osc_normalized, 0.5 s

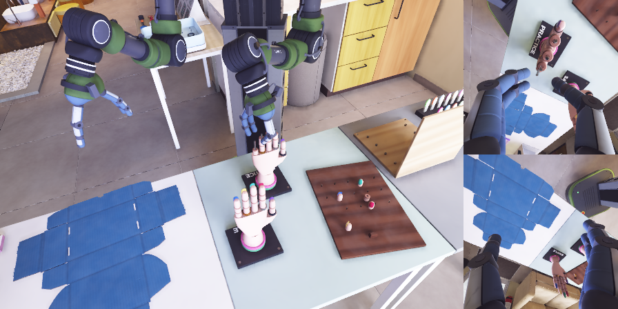R 564 -270 353, 0 0 -100, -94 35 0, 126, tips 0 -75 146, 12 74 147, -12 74 147. L 434 110 251, -7 -9 -99, 60 79 -12, 34, tips 0 26 145, 12 -25 147, -12 -25 147. Base. Camera 1031 237 792, -67 -24 -71, -24 97 -10

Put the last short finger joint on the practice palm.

[0.002, 0.001, -0.001, 0.000, 0.000, 0.000, -1.00, 0.000, 0.000, 0.000, 0.000, 0.000, 0.000, 0.000, 0.000, 0.000, 0.193, 0.612, -0.113, -0.001, 0.007, 0.345, 0.45, 0.000, 0.000, 0.000, 0.000, 0.000, 0.000, 0.000, 0.000, 0.000, 0.000, 0.000, 0.000]
